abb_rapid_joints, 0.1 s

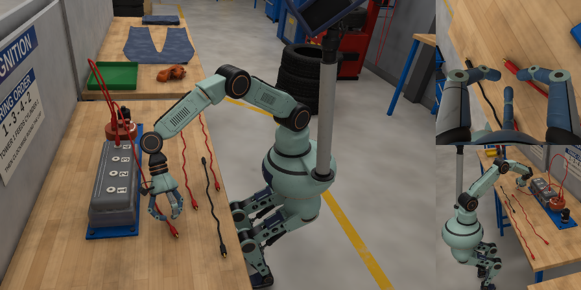R joints -24 42 70 38 61 73, 485 396 48, -22 57 -79, 28 -74 -61, 30, tips 0 -22 132, 20 12 133, -20 12 133. Torso joints 158. Base. Camera 514 1176 834, -17 -82 -54, -98 16 6
MoveAbsJ [-24.5,42.2,70.1,38.0,61.5,73.3], vmax, fine, tool0;
g_MoveTo 30.1;
Set_thumb [0.0,-22.3,132.2];
Set_index [20.0,12.0,132.8];
Set_middle [-20.3,12.1,133.1];
Set_torso [157.7];
Set_base [0.0,0.0,0.0];

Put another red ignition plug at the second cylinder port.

MoveAbsJ [-25.3,43.7,69.5,38.3,60.3,73.4], vmax, fine, tool0;
g_MoveTo 30.2;
Set_thumb [0.0,-22.2,132.2];
Set_index [20.6,12.0,132.5];
Set_middle [-20.1,12.0,133.0];
Set_base [-0.2,0.2,0.0];
